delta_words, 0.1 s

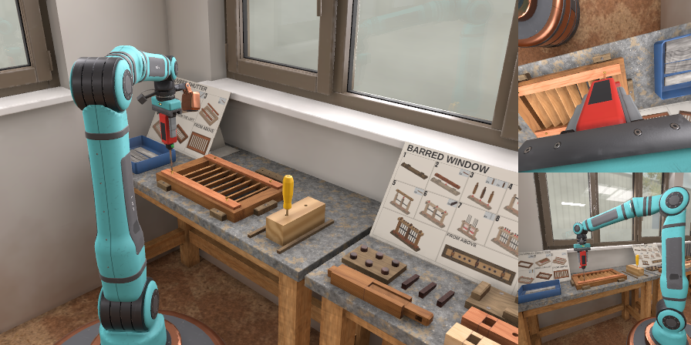R -319 591 1650, 0 100 0, -70 0 71, 42. Camera 797, 0 41 91, 100 1 0

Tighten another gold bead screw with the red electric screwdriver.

R down 9 tipaway 0 close 10
